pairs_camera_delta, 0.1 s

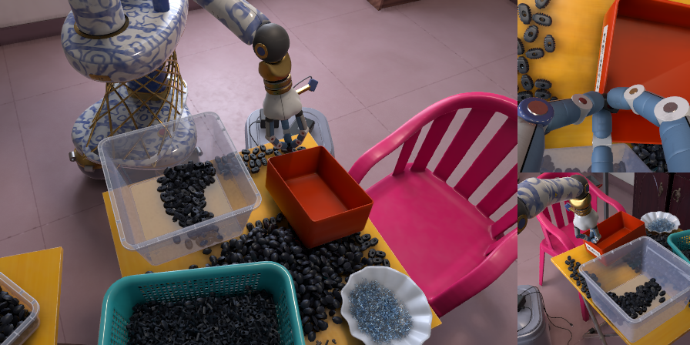R 72 -74 945, 19 73 65, 6 66 -75, 7, tips 0 -9 144, 12 6 145, -12 5 145. Camera 827, 4 -62 -79

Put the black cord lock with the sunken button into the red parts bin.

position x=+13 y=+13 z=-16 rotation rx=-2.1 ry=+8.7 rz=+2.6 grip=-7 thumb thumb_x=+0 thumb_y=+3 thumb_z=-1 index index_x=-9 index_y=-4 index_z=-5 middle middle_x=+9 middle_y=-3 middle_z=-4
